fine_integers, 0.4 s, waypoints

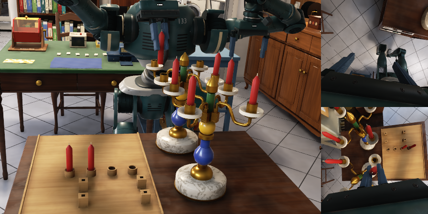R 534 -96 332, 39 10 -91, 18 -98 -3, 15. L 260 282 253, 0 0 -100, 0 -100 0, 110. Base. Camera 1520 -289 543, -91 19 -36, 18 98 7
53409,-9568,33245,-29984,-2555,-6286,1482,25967,28207,25250,31415,11,-2,11000,0,0,0

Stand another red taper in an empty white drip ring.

54772,-9347,33216,-29973,-2555,-6292,0,25942,28212,25224,31411,14,1,11000,16,-3,1
